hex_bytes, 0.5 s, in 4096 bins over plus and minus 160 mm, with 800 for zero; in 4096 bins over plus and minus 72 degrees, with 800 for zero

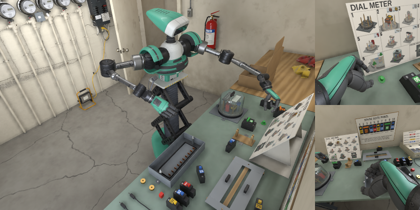R 31 673 927, 60 72 35, 51 -1 -86, 37, tips 14 21 125, 21 72 125, 4 72 125, -13 73 122, -28 75 109. L 662 831 1060, -33 86 -39, -76 0 65, 14, tips 15 -26 125, 15 -67 126, 6 -43 74, -10 -40 66, -22 -39 60. Base. Camera 912, -5 57 82, 100 9 0

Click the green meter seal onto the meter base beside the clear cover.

8008008008008008009DE80080080080080080080080080080080080080080080087680E9C8800800800DB0800800800800800800800800800800800800800800800800800800
